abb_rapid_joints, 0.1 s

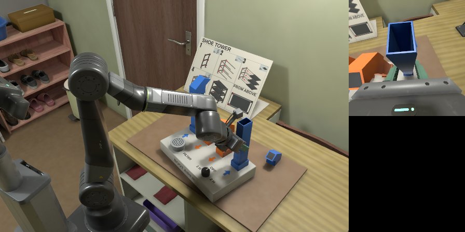R joints 47 15 94 30 34 -43, 417 -376 182, 63 -27 -73, -39 -92 0, 43. Torso joints 392. Base. Camera -361 -626 956, 65 44 -62, 53 -85 -5
MoveAbsJ [46.9,15.2,93.9,29.8,33.9,-43.2], vmax, fine, tool0;
g_MoveTo 42.8;
Set_torso [392.3];
Set_base [0.0,0.0,0.0];

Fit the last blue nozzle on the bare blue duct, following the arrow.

MoveAbsJ [46.9,15.1,93.8,29.5,34.0,-43.0], vmax, fine, tool0;
Set_base [-0.1,0.0,0.0];
